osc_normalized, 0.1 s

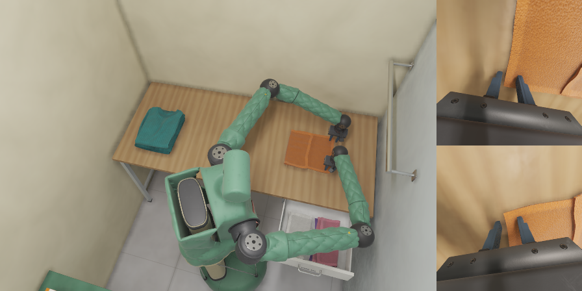R 738 170 834, -8 5 -100, -84 53 9, 34. L 862 364 834, -7 5 -100, -84 54 9, 30. Base. Camera -29 -617 2698, 7 54 -84, 96 -27 -10

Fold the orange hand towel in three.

[-0.005, 0.005, -0.003, 0.000, 0.000, 0.000, 0.54, -0.006, 0.005, 0.000, 0.000, 0.000, 0.000, 0.54, 0.000, 0.000, 0.000]
